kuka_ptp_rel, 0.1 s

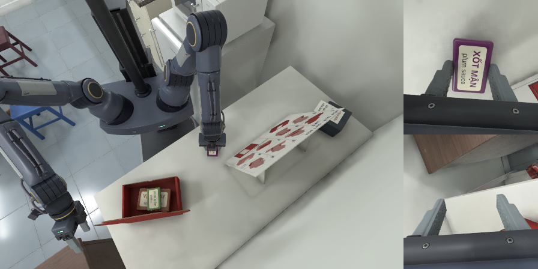R joints 10 29 13 99 -65 24 -47, 611 -243 171, 62 -2 -78, -78 -7 -62, 70. L joints -2 24 -18 126 -27 28 -5, 349 277 40, 0 0 -100, 25 97 0, 49. Torso joints 496. Base. Camera 670 210 920, -41 3 -91, 21 97 -6

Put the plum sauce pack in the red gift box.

R: PTP_REL {A1 0.00, A2 0.05, A3 0.01, A4 -0.06, A5 0.02, A6 0.03, A7 -0.03}
L: PTP_REL {A1 -2.62, A2 -1.84, A3 0.75, A4 -0.99, A5 0.69, A6 3.72, A7 2.18}
L: GRIP(38.8)
